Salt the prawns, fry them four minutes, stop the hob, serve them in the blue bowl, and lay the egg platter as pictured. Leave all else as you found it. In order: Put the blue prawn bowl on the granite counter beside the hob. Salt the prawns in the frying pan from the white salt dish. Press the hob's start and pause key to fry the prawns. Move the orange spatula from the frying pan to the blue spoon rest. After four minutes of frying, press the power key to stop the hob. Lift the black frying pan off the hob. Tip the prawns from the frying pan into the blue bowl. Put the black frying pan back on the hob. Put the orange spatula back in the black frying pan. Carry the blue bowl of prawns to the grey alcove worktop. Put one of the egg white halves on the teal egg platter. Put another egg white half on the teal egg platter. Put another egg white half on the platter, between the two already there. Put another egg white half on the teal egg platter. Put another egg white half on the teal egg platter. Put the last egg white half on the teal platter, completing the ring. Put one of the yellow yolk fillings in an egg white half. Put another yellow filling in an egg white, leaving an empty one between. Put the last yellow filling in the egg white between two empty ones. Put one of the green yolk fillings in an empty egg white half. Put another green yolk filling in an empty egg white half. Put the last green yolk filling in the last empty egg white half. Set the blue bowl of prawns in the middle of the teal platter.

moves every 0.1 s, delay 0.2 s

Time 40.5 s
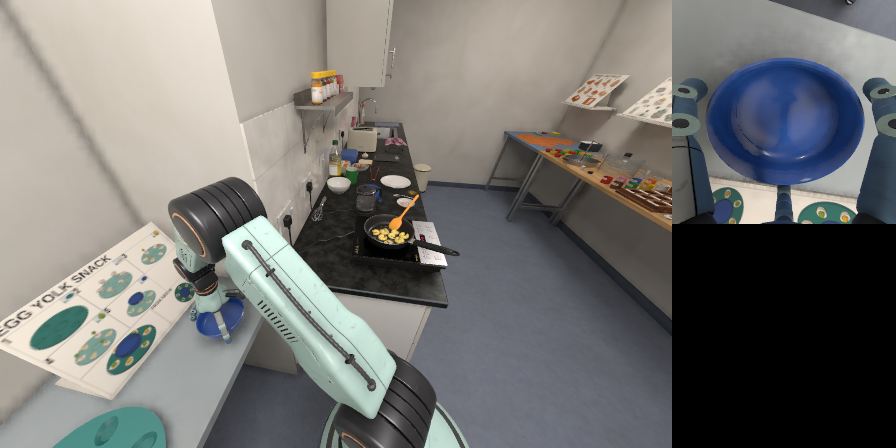C535 R407671356500600500454500411142t500414644i577545643m423545643e457548319 E435536

Rt500504500i499499501m501499501
Rt500498499i495497502m505497502
Rt500504502i482490505m518490505
Rt500514504i468482505m532482505
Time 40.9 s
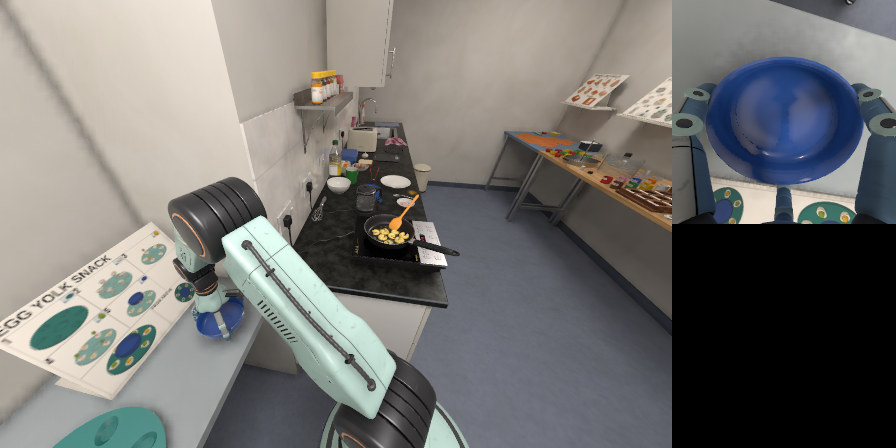C535 R407671356500600500454500411140t500422646i568539646m432539646e457548319 E435536

Rt500520505i467482504m533482504
Rt500520505i470484504m530485504
hold
Ri472485504
Rt500520504i472484504m528485504
hold
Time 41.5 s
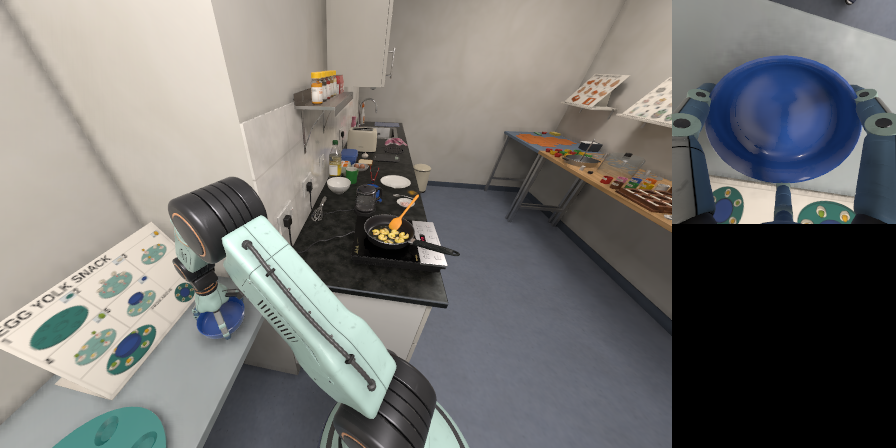C535 R407671356500600500454500411133t500422647i563536647m436535647e457548319 E435536

R500498500t500518504
R500484500
R500466500t500519505i473483504m527484504
R501452499
R503447497
R506448493
